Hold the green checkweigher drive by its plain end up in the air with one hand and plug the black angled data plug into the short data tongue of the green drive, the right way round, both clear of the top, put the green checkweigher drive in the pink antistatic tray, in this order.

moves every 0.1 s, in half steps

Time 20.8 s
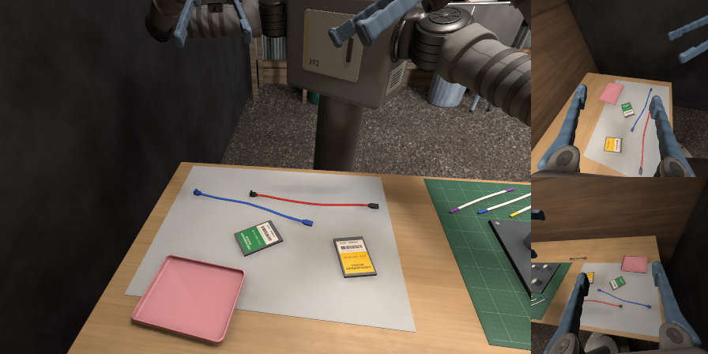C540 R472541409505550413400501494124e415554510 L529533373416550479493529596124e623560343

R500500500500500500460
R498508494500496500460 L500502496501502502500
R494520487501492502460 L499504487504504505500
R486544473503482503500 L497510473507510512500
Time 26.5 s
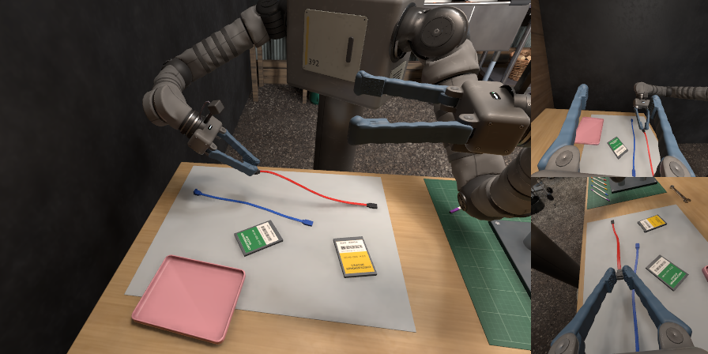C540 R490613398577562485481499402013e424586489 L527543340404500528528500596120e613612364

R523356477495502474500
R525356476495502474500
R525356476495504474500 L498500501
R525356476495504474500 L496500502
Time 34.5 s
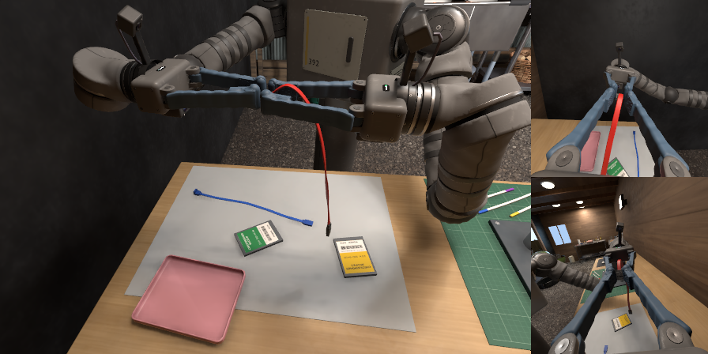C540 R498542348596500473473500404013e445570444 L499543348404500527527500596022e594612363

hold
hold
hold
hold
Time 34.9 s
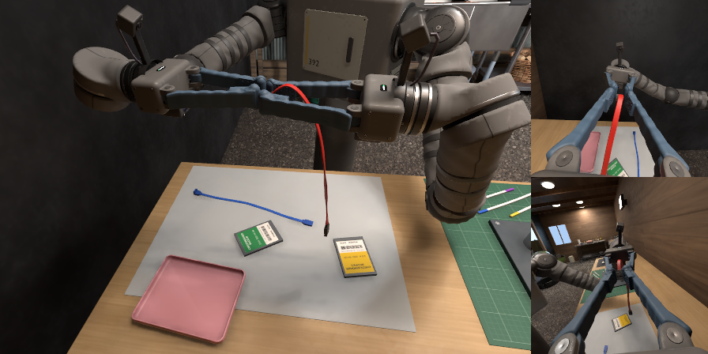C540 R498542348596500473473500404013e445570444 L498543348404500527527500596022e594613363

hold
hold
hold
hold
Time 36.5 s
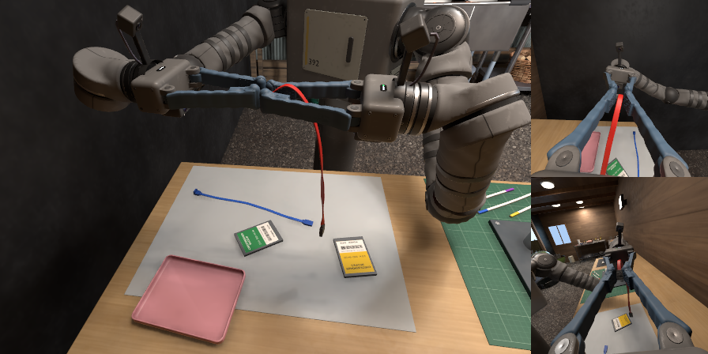C540 R498542348596500473473500404013e445570444 L498543348404500527527500596013e594613363

hold
hold
hold
R494500501 L502500499
R485500504 L504500498
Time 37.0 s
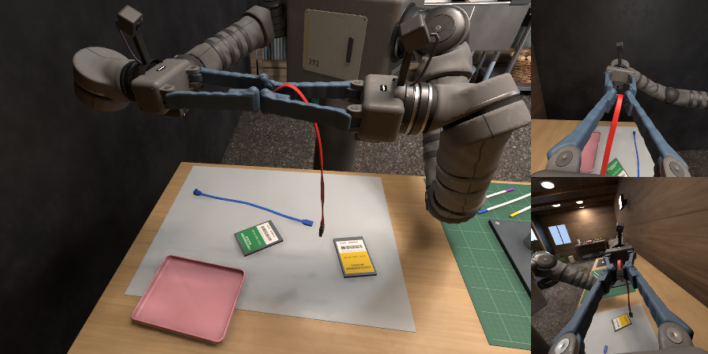C540 R497542348596500473473500404030e445570444 L498543348404500527527500596013e594613363

R471508508499498503500 L509502496499500498500
R460522513499496509540 L515506494498502494500
R459546515499490518540 L518512486494504487500
R468572518498484527540 L519520479491508478500
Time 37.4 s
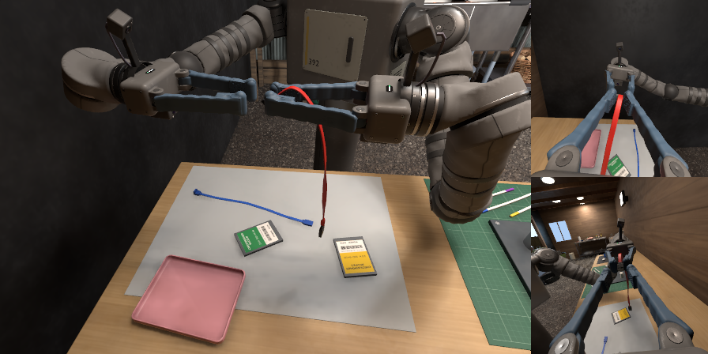C540 R492545350597504474474498403030e444568445 L500544347404503528528501596013e597611362

R481592517498478536540 L521526473487510469500
R490604517496474541540 L522530469484512463500e542418445
R492608517497474543538 L523532468483512460500e539410444
R490612517497474543500 L523532466482514458500
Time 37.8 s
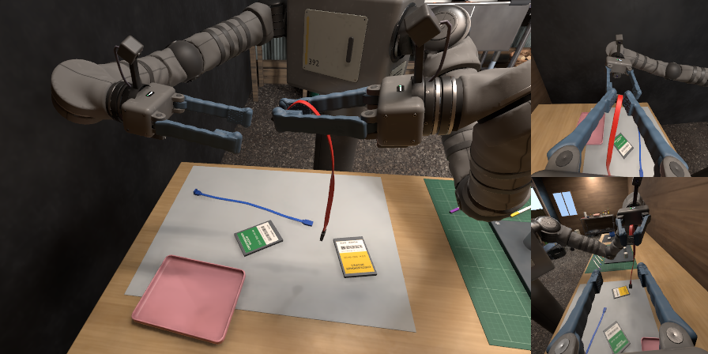C540 R489561353596524487488493401070e446561442 L503549342408523533535503594013e603599353

R492612517497474545500 L523534466484514457500
R491614515496474545500 L522532465485512459500
R491618515496474545500 L522532465483512460500
R489626515496474545500 L524532466483512460500
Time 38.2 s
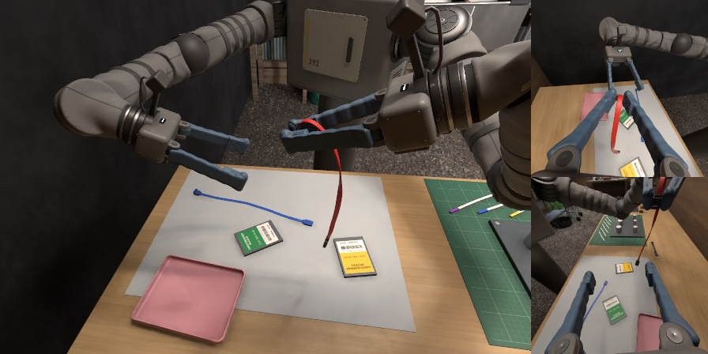C540 R488580355588547500505490401100e452556436 L507554337420547537543503590013e607584346

R487630516496472545500 L524532466483512460500
R489636515496472545500 L524530466483512460500
R489638515497474545500 L520526472485510465500
R489640515497474545500 L517518478489506474500
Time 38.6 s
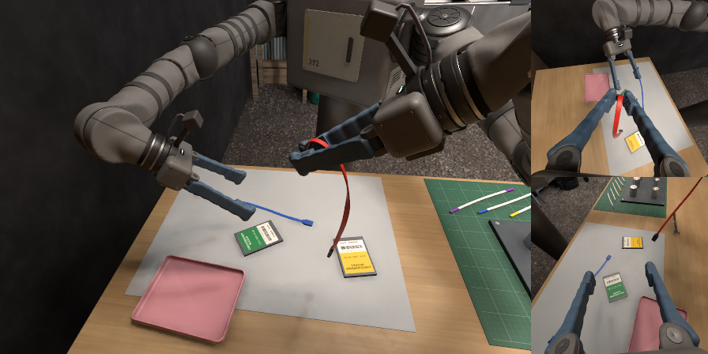C540 R486602358573567511522491403100e458557432 L510559331435566536550501587013e608569342

R488636514497474545500 L510512487493504483500
R488632514495476544500
R489612511496478537500
R491586508497484528500 L499500498
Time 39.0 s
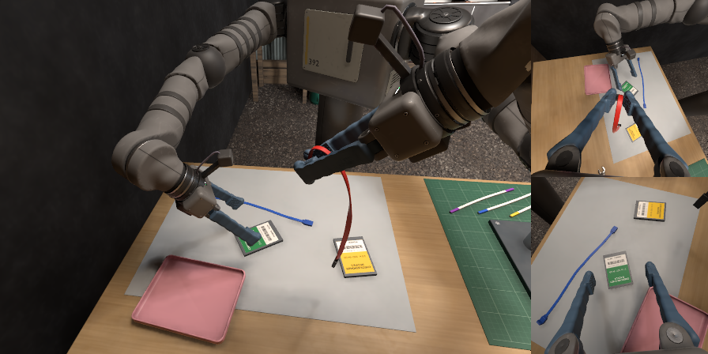C540 R485624361553582519537497407100e462562430 L512561330440572535551500586013e607565341

R495552504497490519500
R498528501
R498510501
hold
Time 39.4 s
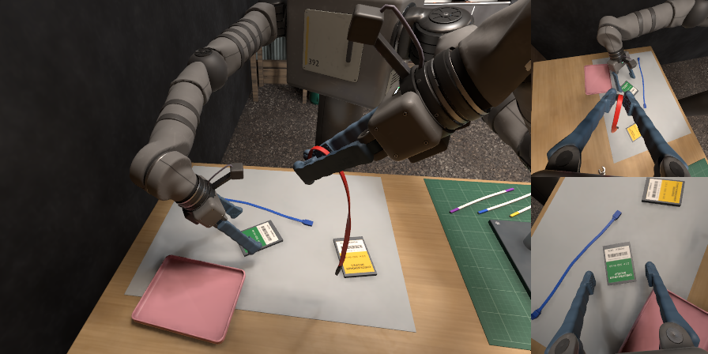C540 R484631361546587520541500409100e463563430 L512561329440572535551500586013e607565341

hold
hold
hold
hold
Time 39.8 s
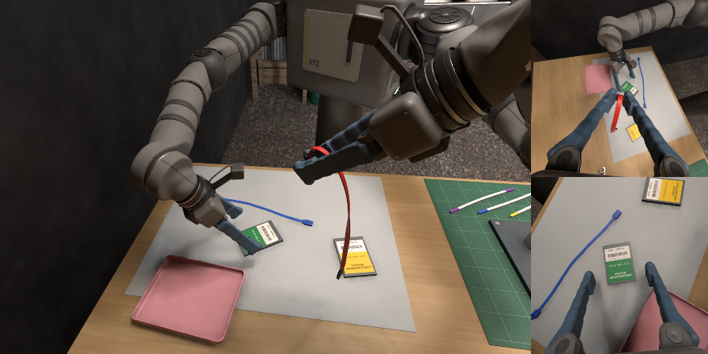C540 R484631361546587520541500409100e462563430 L512561329440572535551501586013e607565341

hold
hold
hold
hold
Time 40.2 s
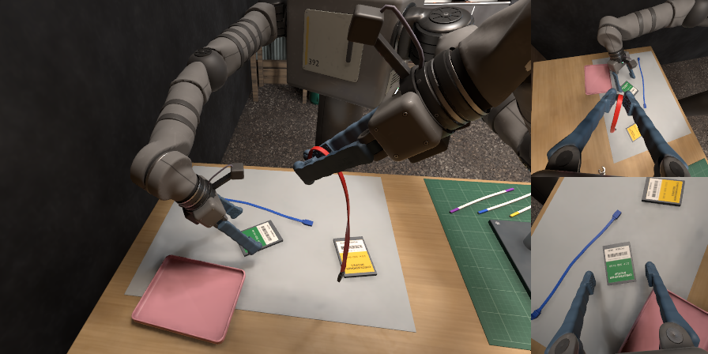C540 R484631361546587520541500409100e462563430 L512561329440572535551500586013e607565341

hold
hold
hold
hold
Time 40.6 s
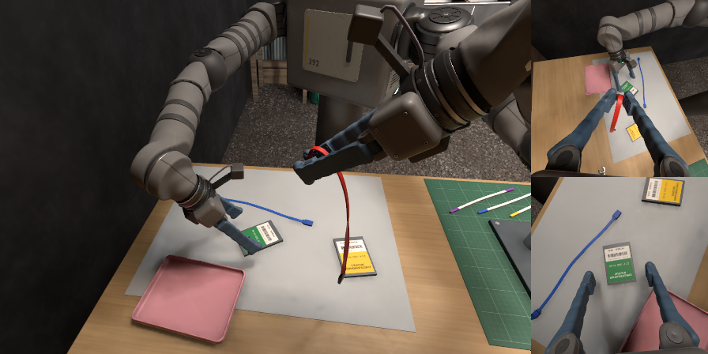C540 R484631361546587520541500409100e462563430 L512561329440572535551500586013e607565341

hold
hold
hold
hold
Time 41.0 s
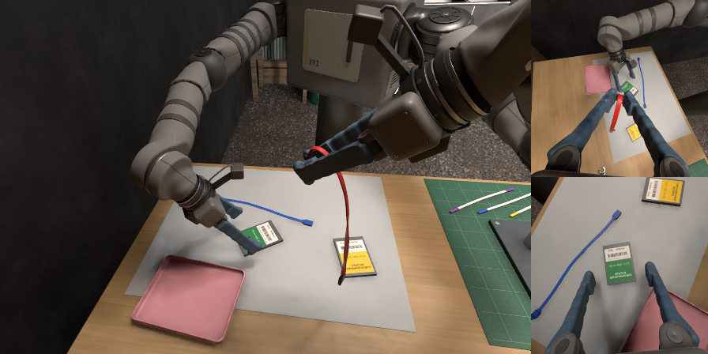C540 R484631361546587520541500409100e462563430 L512561329440572535551500586013e607565341

hold
hold
hold
hold
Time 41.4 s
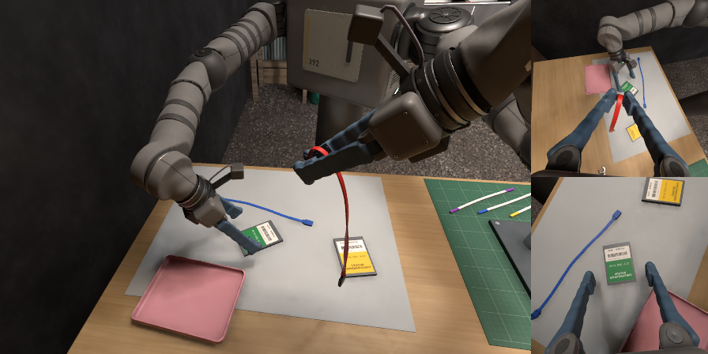C540 R484631361546587520541500409100e462563430 L512561329440572535551500586013e607565341

hold
hold
hold
hold
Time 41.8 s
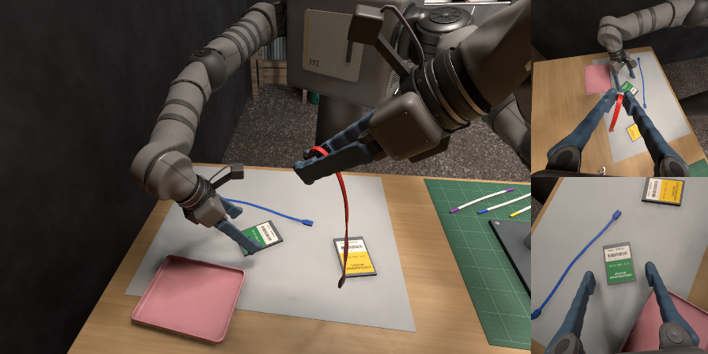C540 R484631361546587520541500409100e462563430 L512561329440572535551500586013e607565341

hold
hold
hold
R500504500500500500484
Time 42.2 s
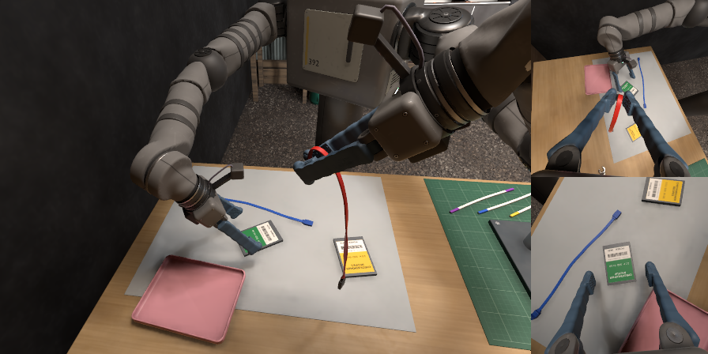C540 R484631361546587520541500409100e462563430 L512561329440572535551500586013e607565341

R500510500
R500522500
R500530500
R501536502
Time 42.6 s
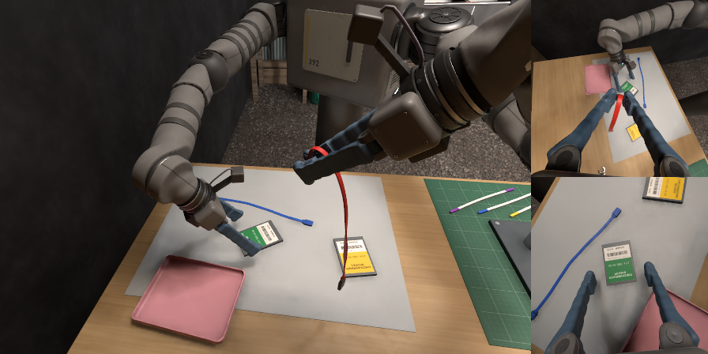C540 R484634361546587520541499409087e463565430 L512561329440572535551500586013e607565341

R501538502
R500532500
R500524500
R498512501501500502500
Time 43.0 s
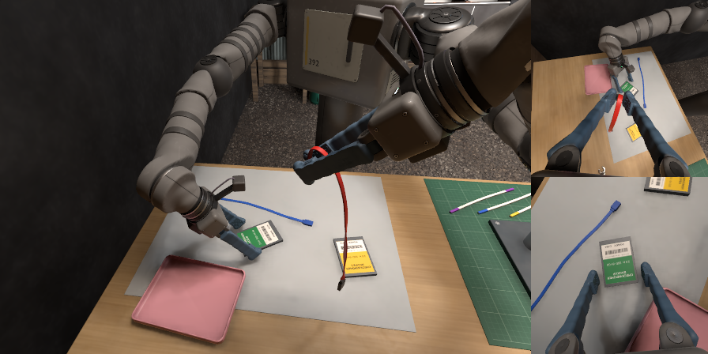C540 R484639361546587520541500409084e466568430 L512561329440572535551500586013e607565341

R500506500
R500502500
hold
hold
R500500500500500500460
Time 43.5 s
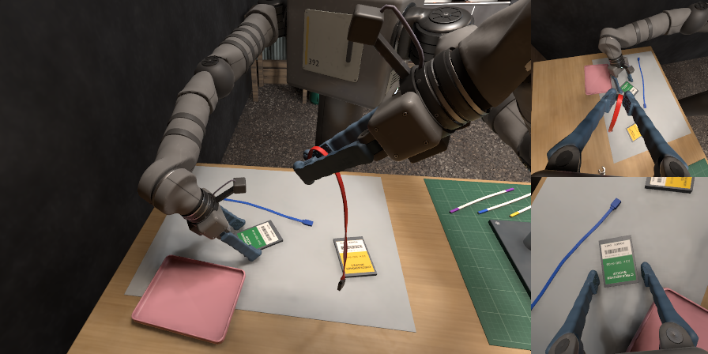C540 R484640362545587521541500409084e466568429 L512561329440572535551500586013e607565341

R500500500500500500460
R500500500500500500460
R500500500500500500460
R500500500500500500490
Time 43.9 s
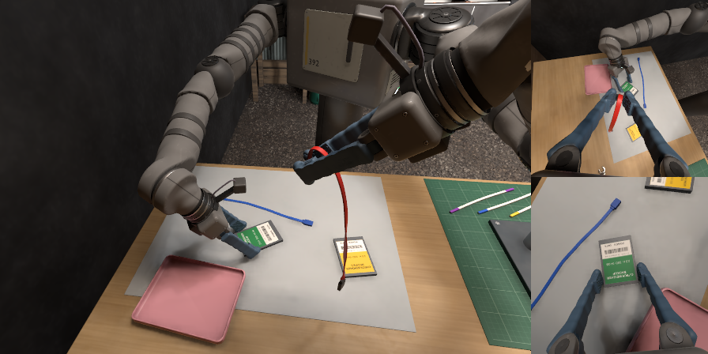C540 R484640361545587521541500409069e466568429 L512561329440572535551500586013e607565341

R500500500500500500490
R500500500500500500490
R500492500
R500482500
R498460496500504500500
R498440494500510500500
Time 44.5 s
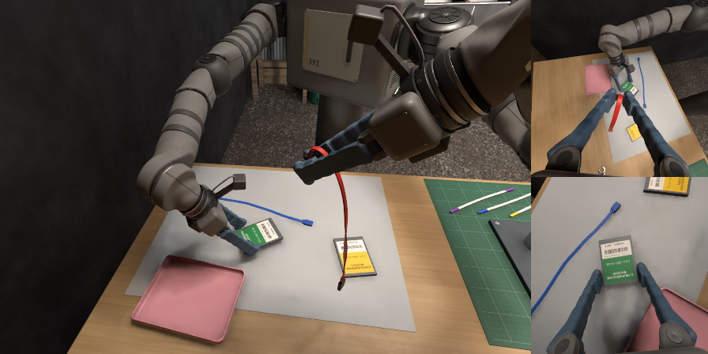C540 R484636361545587520540500409068e465567430 L512561329440572535551500586013e607565341

R493418490500520500500e456470519
R490406487501528497500
R488396481501536497500
R488390477501540497500
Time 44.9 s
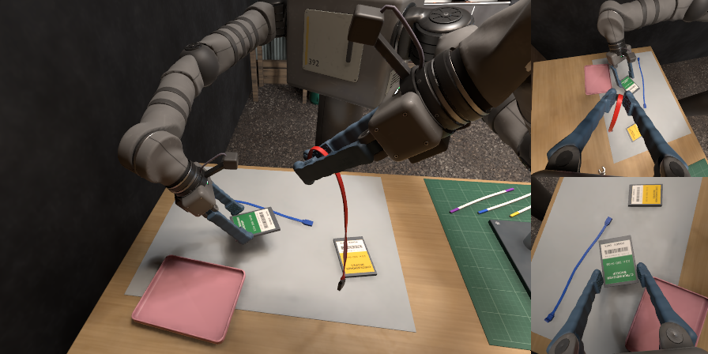C540 R482621359548587513525500403069e457561433 L512561329440572535551500586013e607565341

R488390477499544498500
R488388477499544498500
R486390478500544500500
R486388478500542500500 L499500503
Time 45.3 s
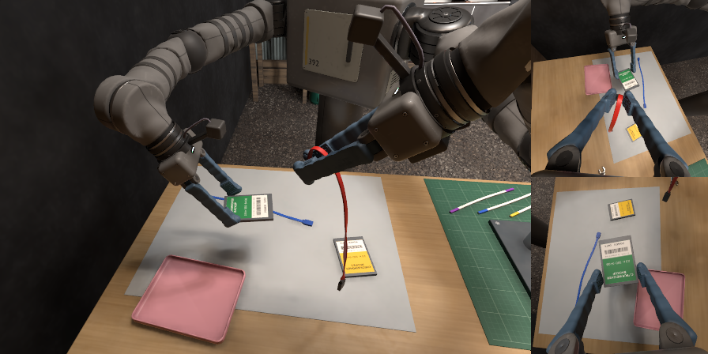C540 R480603355550587500500500400068e450554438 L512561329440572535551500586013e607565341

R486390478500542500500 L497500503
R486390478499544498500 L493500505
R486390478499544498500 L491500504
R487390475500544500500 L491500504
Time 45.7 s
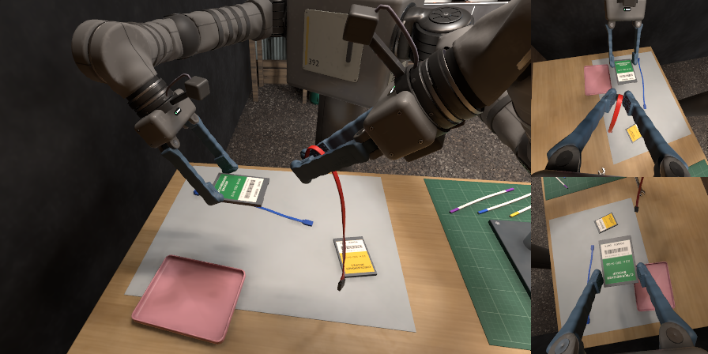C540 R478587352549587489478500402068e447546441 L511561330440572535551500586013e606565341

R487390475500542500500 L492500506
R490394476500542500500 L492500506
R498406475500536500500 L492500506
R511422474500528500500 L490500507
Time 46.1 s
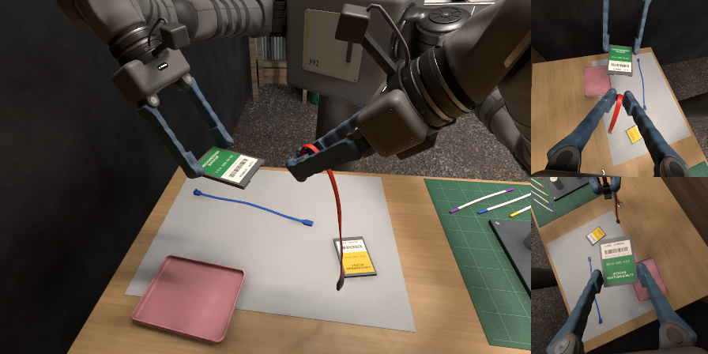C540 R476567347544587477454500411068e447537442 L509561331440572535551500586013e605565341

R527444471500518500500 L492500506499500498500
R539462470 L492500506
R539478475 L493500505
R531488480 L494500502
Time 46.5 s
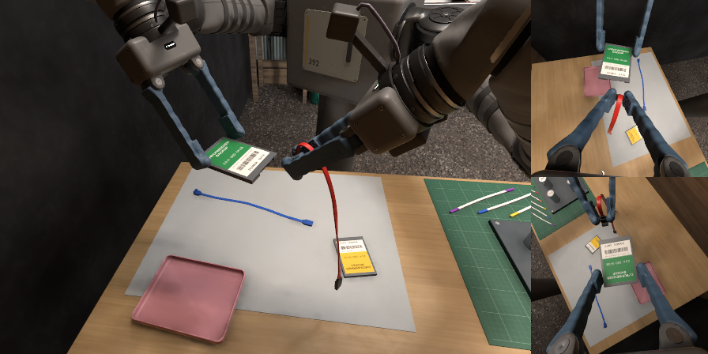C540 R482561342543587475449501414068e453532438 L508561332441573535551500586013e604565340

R518494490 L496500502
hold
hold
R502500499
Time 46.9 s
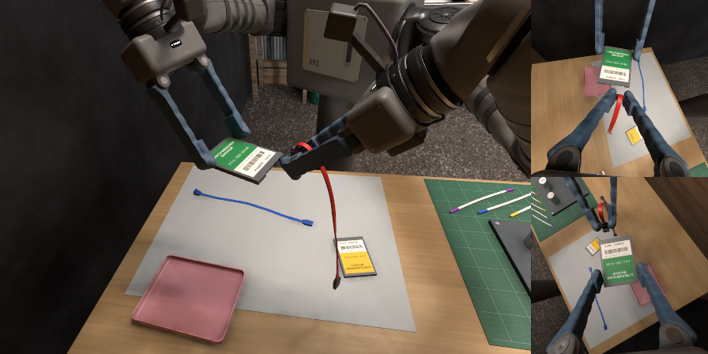C540 R483561342543587475449500414068e454531437 L507561332441573535551500586013e604565340

hold
hold
hold
hold
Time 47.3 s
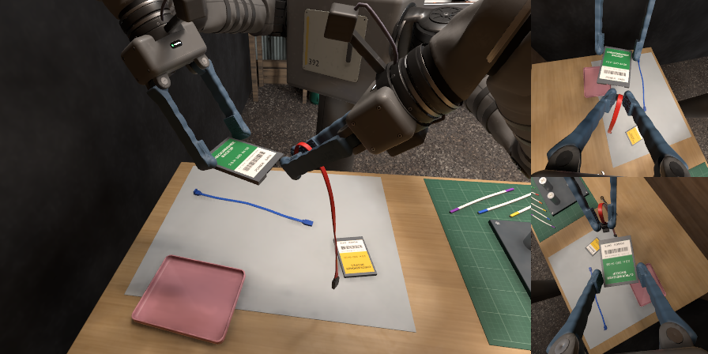C540 R483561341543587475449500414068e455531437 L507561332441573535551500586013e604565340

hold
hold
hold
L496500502
L494500502501498502500
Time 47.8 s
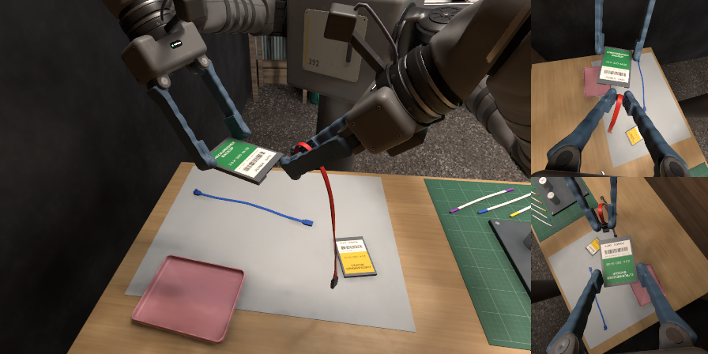C540 R483561341543587475449500414068e455531437 L507561332441573535551500586013e604565340

L490500507
L486500508502498504500e487514501
L486500508
L488500507
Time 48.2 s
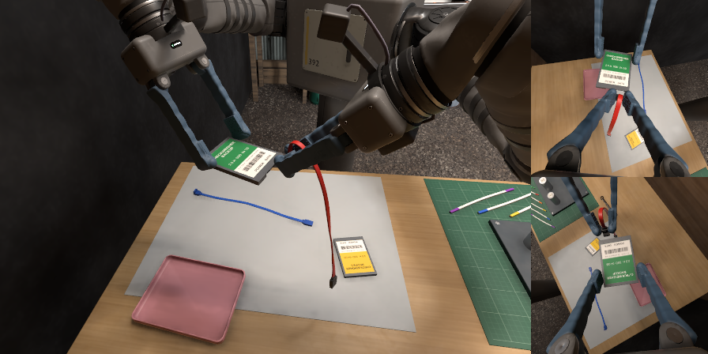C540 R483561342543587475449500414068e455531437 L505561333440572535551500586013e602567341

hold
hold
hold
hold
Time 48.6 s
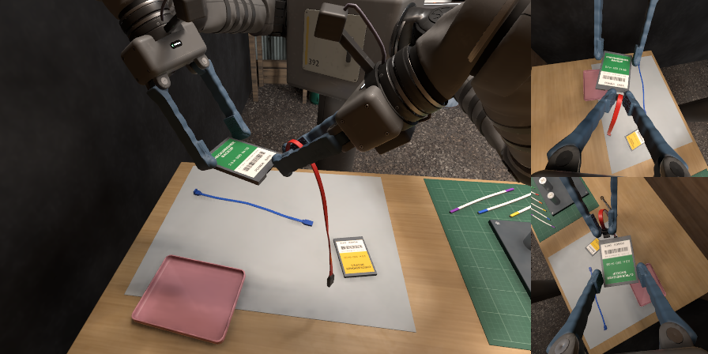C540 R483561341543587475449500414068e455531437 L505561334439571535551501586013e602567341

hold
hold
hold
hold
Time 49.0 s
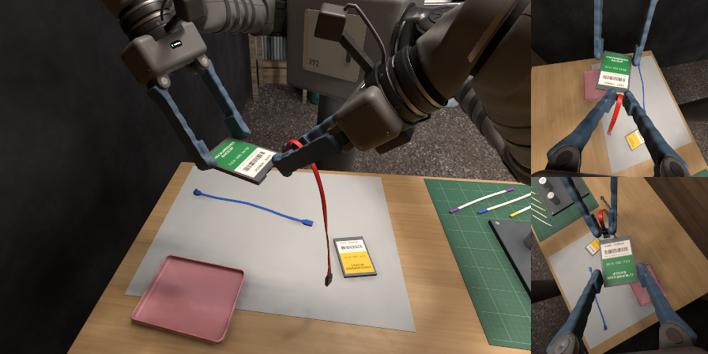C540 R483561342543587475449500414068e455531437 L505561334439571535551501586013e602567341

hold
hold
hold
hold
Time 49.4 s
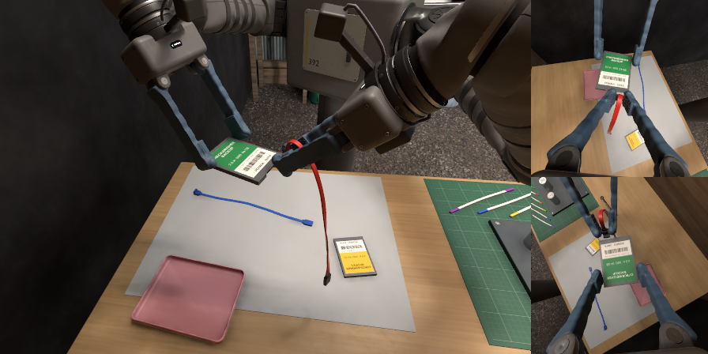C540 R483561342543587475449500414068e455531437 L505561334439571535551501586013e602567341

hold
hold
hold
hold
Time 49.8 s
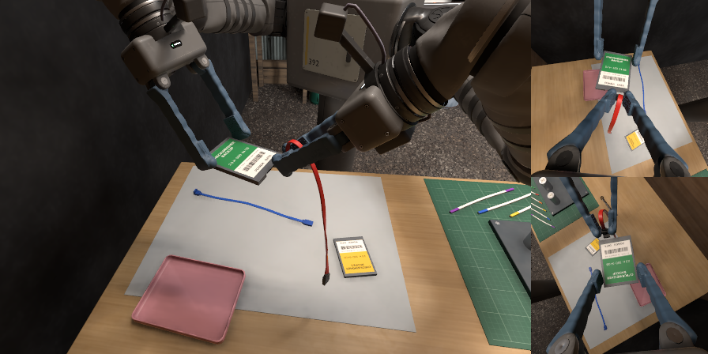C540 R483561342543587475449500414068e455531437 L505561334439571535551501586013e602567341

hold
hold
hold
hold
L500500500504500505500
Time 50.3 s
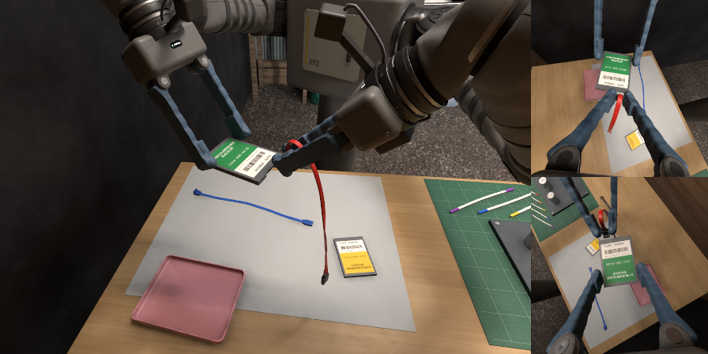C540 R483561342543587475449500414068e455531437 L505561334439571535551501586013e602567341

L498502501507500510500
L496502502509500516500
L496502502509500516500
L494502502
